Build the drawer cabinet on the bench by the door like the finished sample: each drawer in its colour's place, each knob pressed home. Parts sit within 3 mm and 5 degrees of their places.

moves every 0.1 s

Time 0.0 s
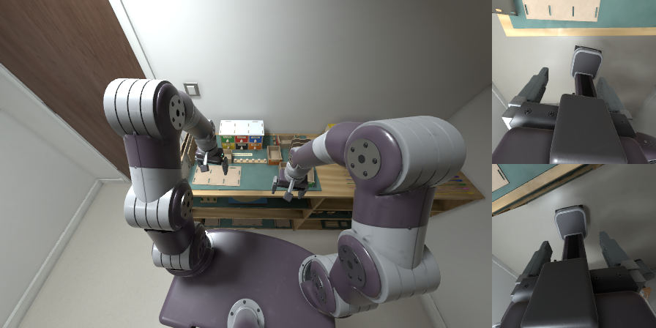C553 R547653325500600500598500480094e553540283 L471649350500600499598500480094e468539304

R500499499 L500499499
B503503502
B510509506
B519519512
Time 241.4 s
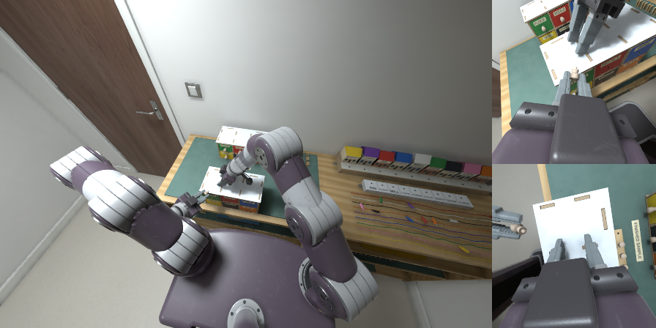C553 R475677354449585511521500598040e524571313 L460673334543551574573528438017e409582306

L500519485477476481500
L500522489477476481500e502510506
L500525494478476481500e506512515
L501525497480477482500e508513521
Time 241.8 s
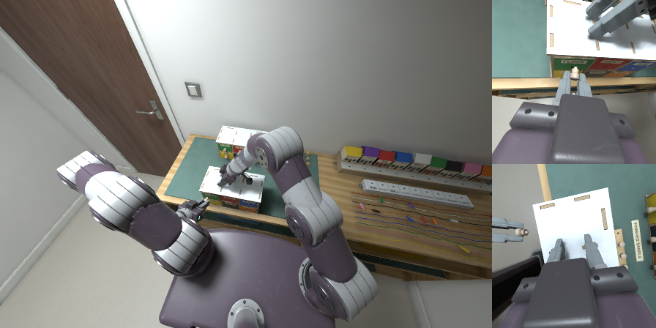C553 R475676354449585511521500598040e525570313 L460682328535564569593486466017e409587308

L501516499487485489500
hold
hold
hold
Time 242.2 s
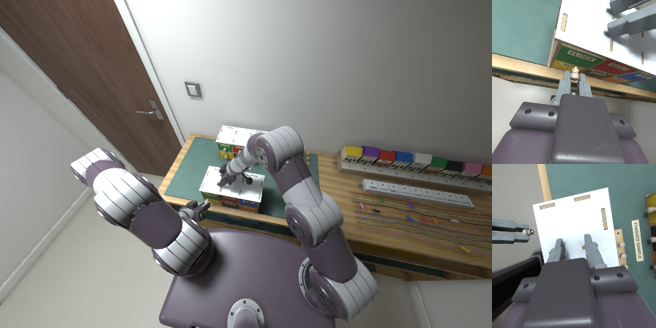C553 R475676354449585511521500598040e524570312 L459686328532568565595474480017e410589312

hold
hold
L501500502
hold
hold
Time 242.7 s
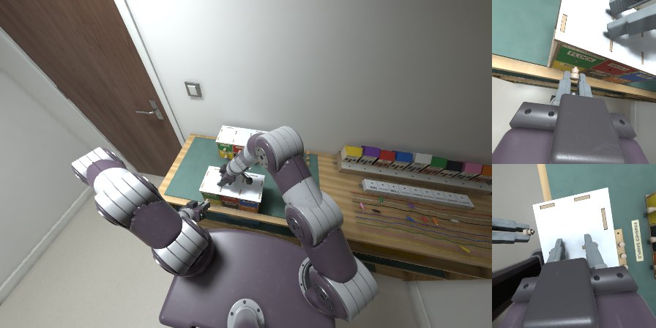C553 R475676354449585511521500598040e524570312 L460686328532568565595474480017e411589313

L501500501
hold
L501501501
L503505504
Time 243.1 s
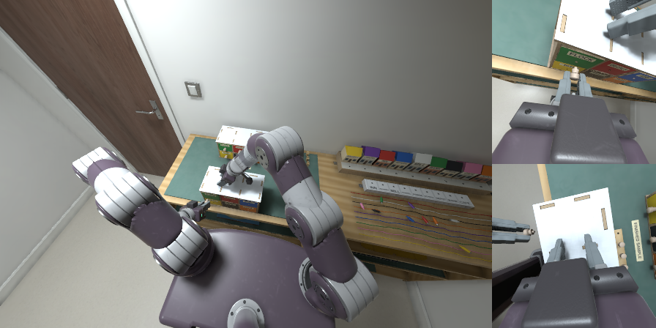C553 R475676354449585511521500598040e524570312 L460686328532568566595474480017e411589313

L506510507
L507512509
L507511509
L505507506
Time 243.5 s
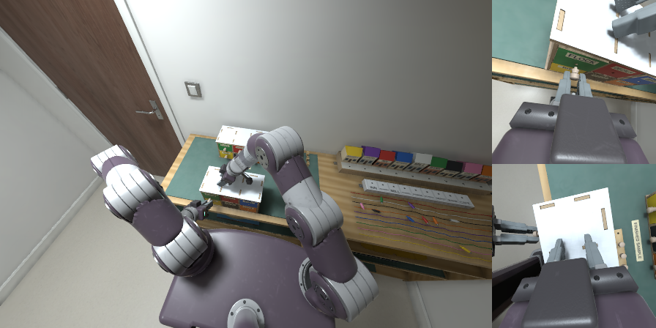C553 R475676354449585511521500598040e524570312 L462690331532568565595474480017e416594320

hold
hold
hold
L500499501
L500499503
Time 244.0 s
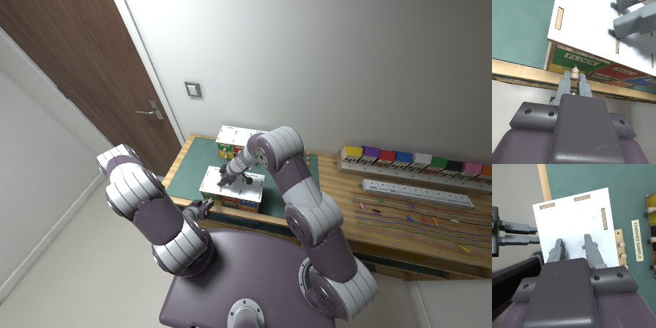C553 R475676354449585511521500598040e524570312 L462691332532568565595474480017e416594321

L501499504
L501500504
L501500503
L501500503
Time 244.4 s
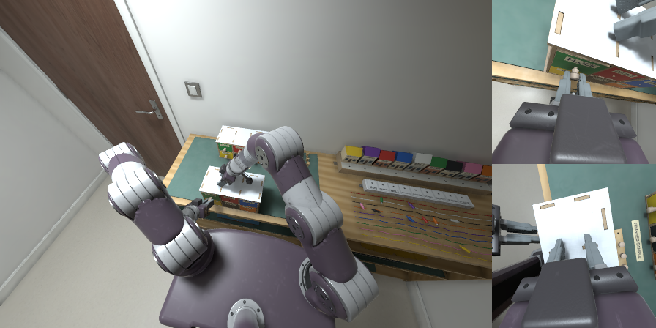C553 R475676354449585511521500598040e524570312 L462691333532568565595474480017e418594322

L501499503
L501499503
L502500503
L502500504
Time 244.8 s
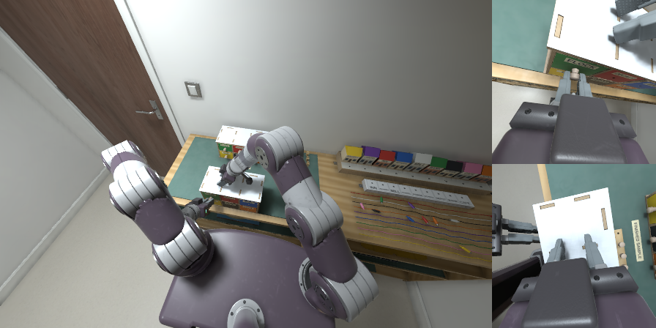C553 R475676354449585511521500598040e524570312 L463691334532568565595474480017e419593324

hold
L501499503
L501500504
L501500501500500500500
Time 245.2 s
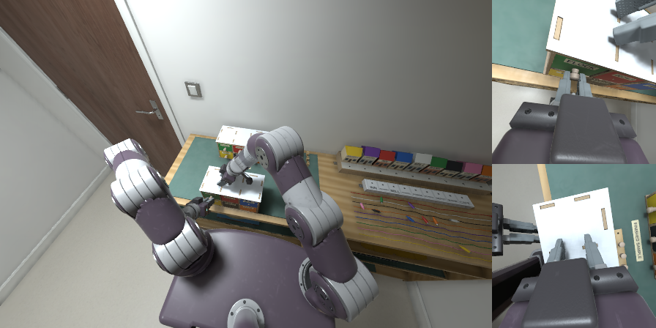C553 R475676354449585511521500598040e525570313 L463691335532569565595474480017e421593325

hold
hold
hold
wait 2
L501500501500500500511
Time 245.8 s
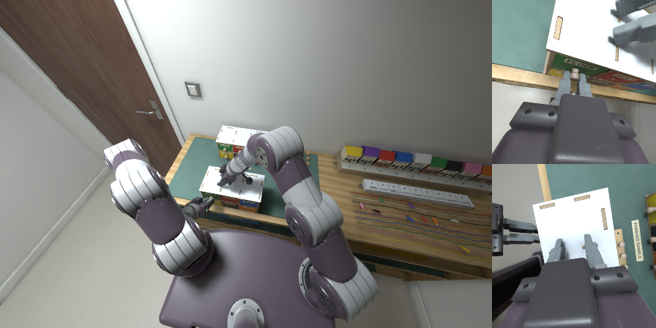C553 R475676354449585511521500598040e524570312 L463691335532569565595474480017e420593325

hold
hold
hold
L500500499
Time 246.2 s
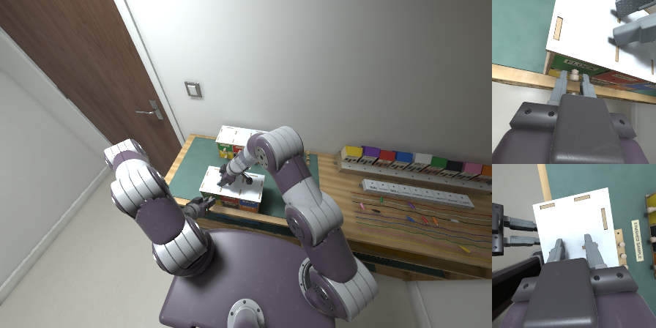C553 R475676354449585511521500598040e524570312 L463691335532569565595474480028e420593325

L499500493
L498501485
L498502486
hold
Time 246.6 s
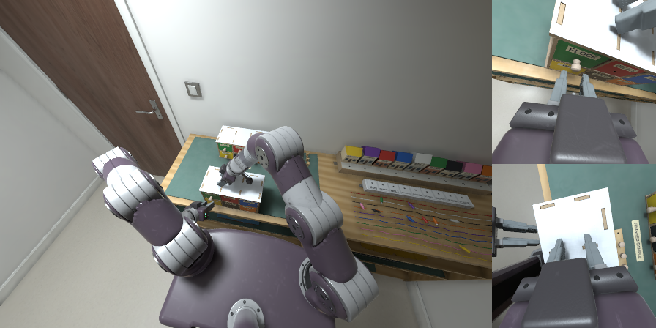C553 R475676354449585511521500598040e525570313 L462691330532568565595474480028e415595319

L501500500500500500500
L501499501500500500473
hold
hold
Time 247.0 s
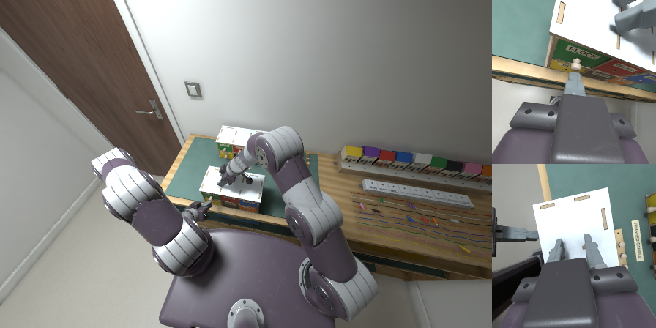C553 R475676354449585511521500598040e524570312 L462691330532568565595474480000e414595318

hold
L501500501
L502500504
L502500508
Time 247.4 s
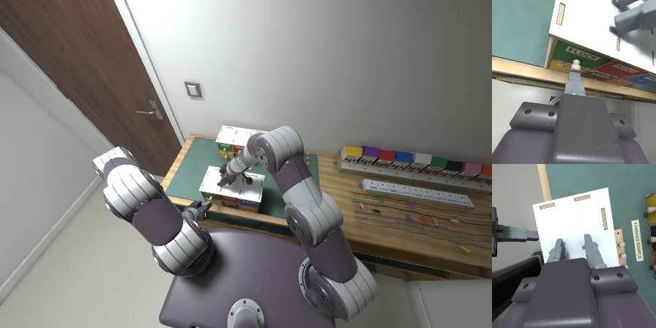C553 R475676354449585511521500598040e524570312 L462691331532568565595474480000e415595319

L503500511
L503499511
L502500512501500500500
R501514498
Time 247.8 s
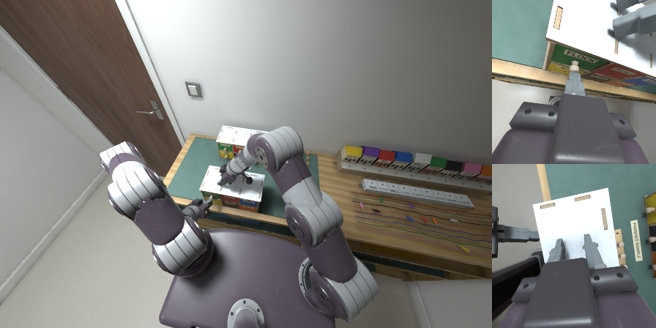C553 R476676355449585512521499598039e525570314 L463691333533569564594473480000e418593324

R501515498 L499502505
L497502497
L499502495
L500500496
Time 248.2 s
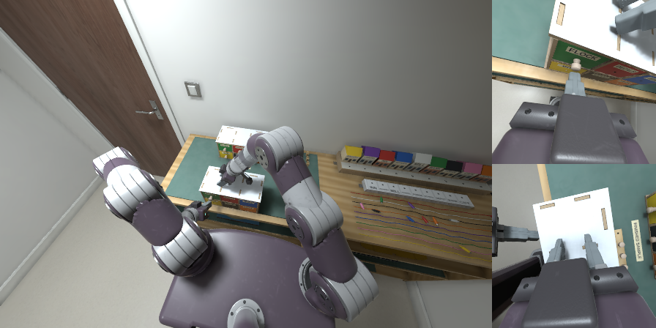C553 R475676354449585511521500598040e524570312 L462692330533568565594474480000e415595319

hold
R502514498
hold
L501500499
L500499496
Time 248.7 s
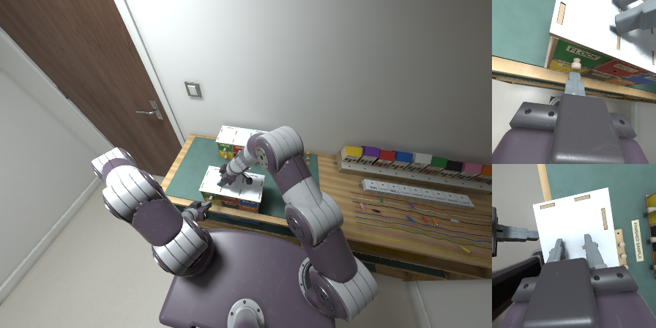C553 R475676354449585511521500598040e524570312 L462691330533568566594474480000e414595318

L499493497503503502500
L498486500508507506527
L499476505515513511500
L500467509522519515500
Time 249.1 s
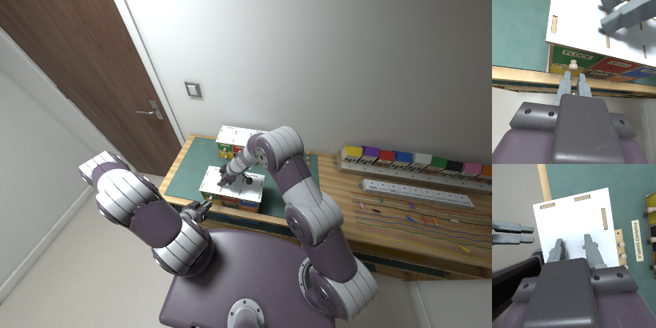C553 R475676354449585511521500598040e524570312 L461686330534563570594485468028e411592312

L501465513525522517500
L501468516526523518500
L502474519526524518500
L503479520525524517500
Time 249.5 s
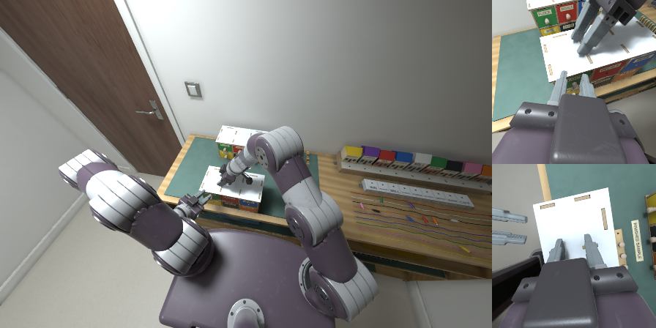C553 R475676354449585511521500598040e524570313 L461672336544546577577525441027e410584308

L503482522525525517500
L503485523524524518500
L505489524524524518500
L506491525524524518500
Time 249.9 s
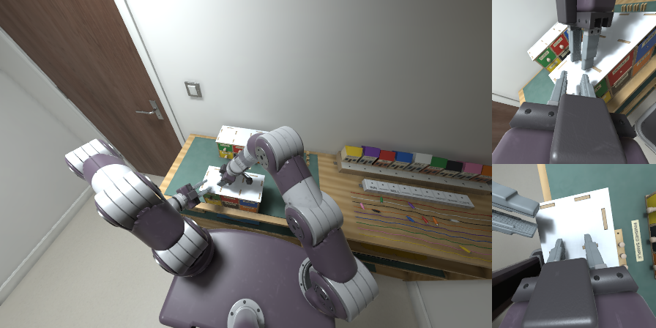C553 R475676354449585511521500598040e524570312 L462666345561533572542563435027e415580313

L506493526525524518500
L506495525524523517500
L508496526525523517500
L509497525525523517500
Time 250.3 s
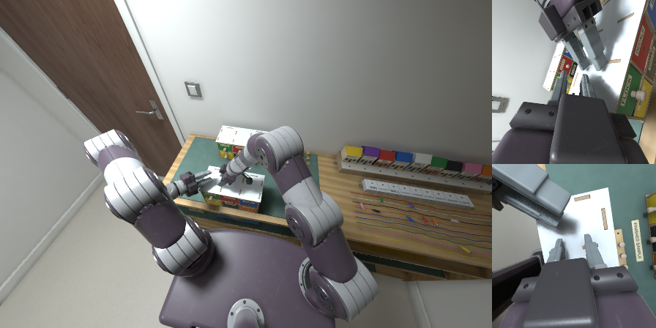C553 R475676354449585511521500598040e524570312 L465664356577527558502590456027e422580321

L511499525524523517500
L512500525524523517500
L513501525525524516500
L515503525525524516500
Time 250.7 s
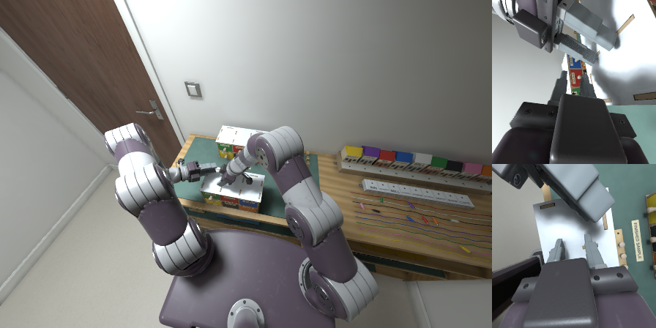C553 R475676354449585511521500598040e524570312 L469664366587529539470595496027e429581328

L517505524524524516500
L518507523524524515500
L520510522524525514500
L520513522524526514500
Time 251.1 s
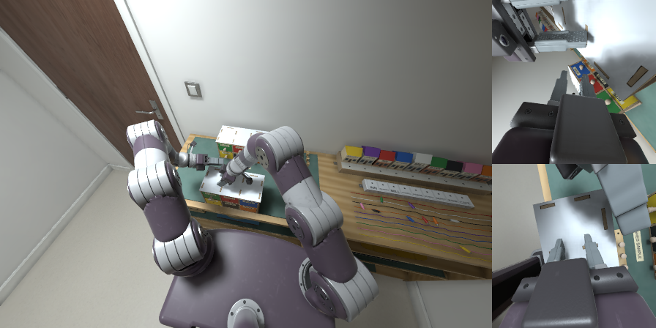C553 R475676354449585511521500598040e524570312 L477668376590539518457580542027e438584336

L520516520524526514500
L520519519524526514500
L520523517524526513500
R501513498 L519527515524527512500
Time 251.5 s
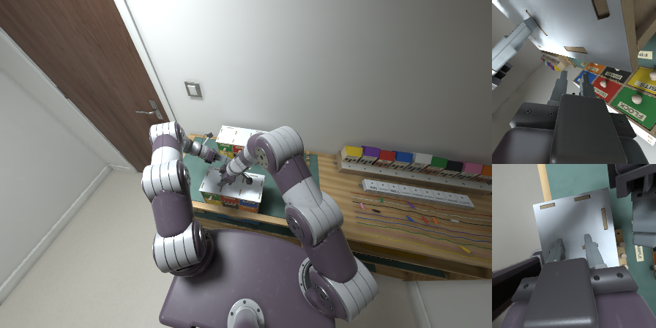C553 R475676354449585511521501598040e524570312 L485676384584554499469550581027e447591343

L518533512525527510500
L517538509525527509500
L516544503524527507500
L514548500524527506500
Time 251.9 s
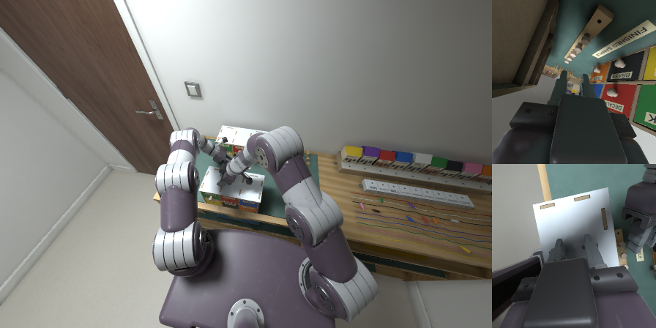C553 R475676353449585510521501598040e524570312 L492692388574566488503515599027e456604347

L509534498517519504500
L504514498
hold
hold
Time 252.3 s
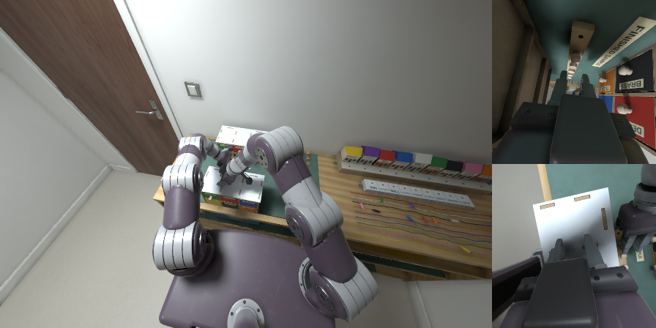C553 R475676354449585510521501598040e524570312 L494701387569571486520500598027e459611348

L500500500
hold
L500504500
L498513499
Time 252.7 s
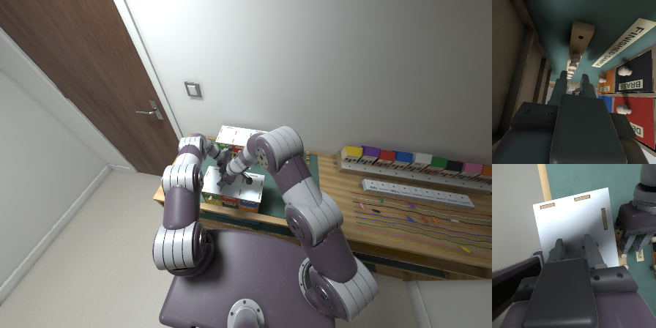C553 R475676354449585510521501598040e524570312 L494701387569571486519501598027e458611348

L497519498
L498519498
L499513499
hold
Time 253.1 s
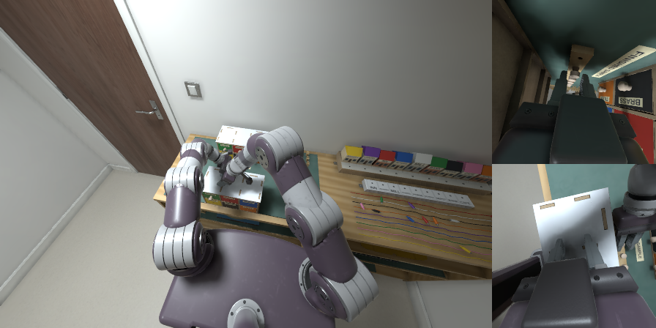C553 R475676353449585510521501598040e524570312 L493708387569571486519501598027e458618348

L500501500
L501500500500500500473
hold
L500500500
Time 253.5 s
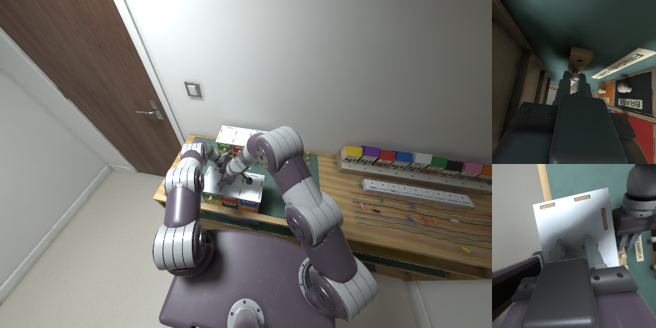C553 R475676354449585510521501598040e524570312 L493709387569571486519501598017e458619348

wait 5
L500500499
hold
hold
L500493499
L500484500
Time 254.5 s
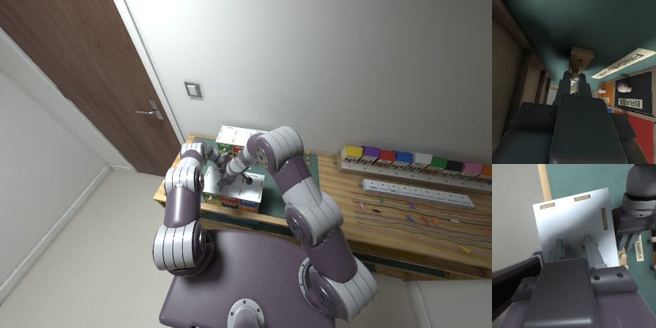C553 R475676353449585510521501598040e524570312 L493708387570571486519500598017e458618348

L497474501496495499500
L494467502492489498500
L488458503486481495500
L484452503481474493500
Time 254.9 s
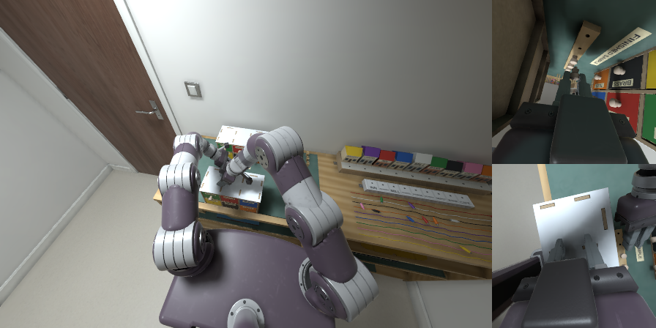C553 R475676354449585510521501598040e524570312 L490695388574567490503511599017e454606347

L480453498478471490500
L478458493478471488500
L477466488478471486500
L477472485478471486500
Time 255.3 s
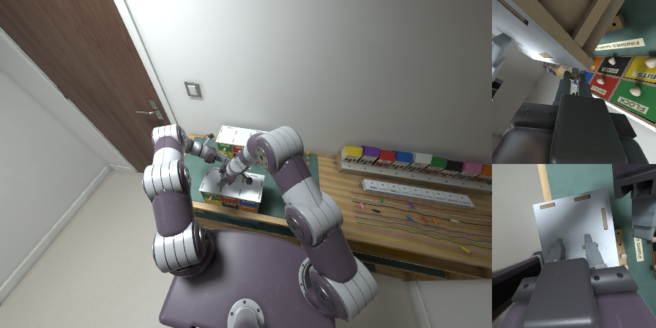C553 R475676354449585510521501598040e524570312 L481677385584553506467543584017e444592342

L477477481478471485500
L477482478478472485500
Re495508502 L478486475478473484500e475485483
L479490472477473484500
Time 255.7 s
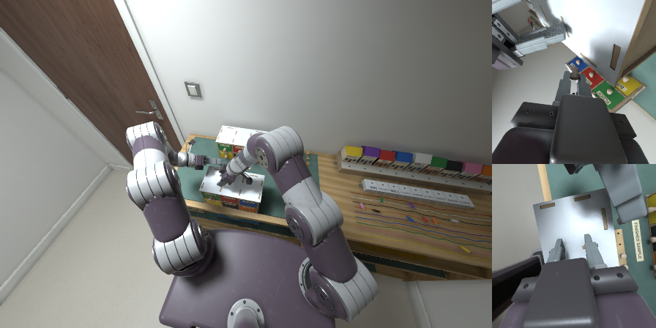C553 R475676354449585510521501598040e524570312 L471669376588539528452574547017e434584334

L482494469477474484500
L484496467477474483500
L486498466476475483500
L488499465476475483500
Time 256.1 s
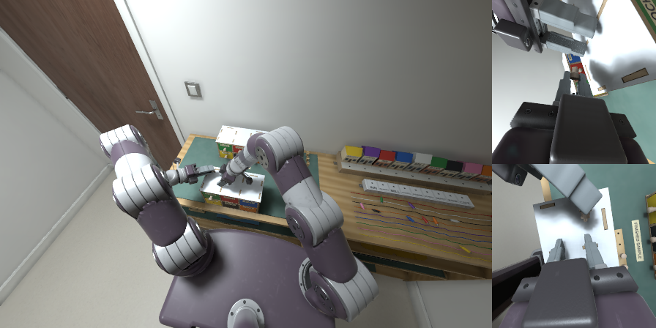C553 R475676354449585511521501598040e524570312 L464666363581532549463593501017e425580324

L490501464476476483500
L492502464475476482500
L496504466475477482500
L499507468475477482500
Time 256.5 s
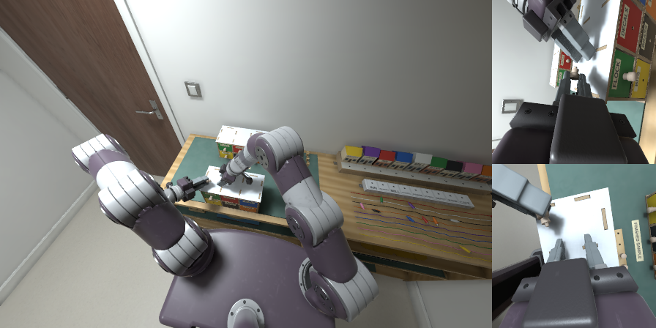C553 R475676354449585511521500598040e524570312 L460666348568533565496591459017e417579314

L502510470475478481500
L505513471475478481500
L508517473474478481500
L510521475474479481500
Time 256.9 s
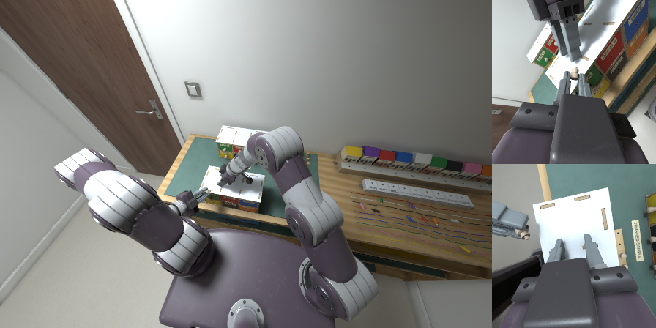C553 R475676354449586511521500598040e524570312 L462671336555541573537567435017e410583306

L510525478474479481500
L509529481473479481500
L508532485473479481500
L505534488474479481500
